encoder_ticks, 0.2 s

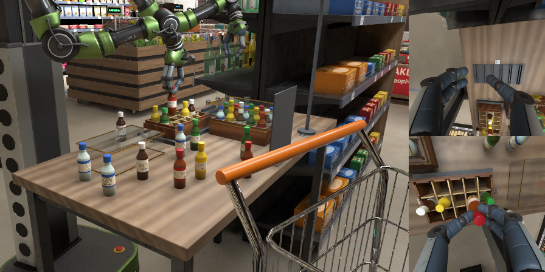R joints -45 13 95 16 -82 147, 416 138 1010, -3 -17 -99, -18 -97 17, 4, tips 0 -12 144, 12 9 146, -12 10 146. L joints 48 30 85 29 -101 121, 483 618 1101, -15 5 -99, 93 -34 -16, 32, tips 0 26 145, 12 -24 147, -12 -24 147. Torso joints 788. Base. Camera 1004 -1033 1283, -35 88 -32, 93 37 3
1536,2200,3124,2234,1112,3721,4,0,-12,144,12,9,146,-12,10,146,2593,2392,3009,2379,902,3425,32,0,26,145,12,-24,147,-12,-24,147,788,0,0,2048

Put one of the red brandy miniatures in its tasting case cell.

1540,2189,3106,2241,1141,3710,0,0,1,139,12,-4,140,-12,-5,139,2593,2392,3010,2378,902,3425,33,0,26,145,12,-25,147,-12,-24,147,788,0,0,2048
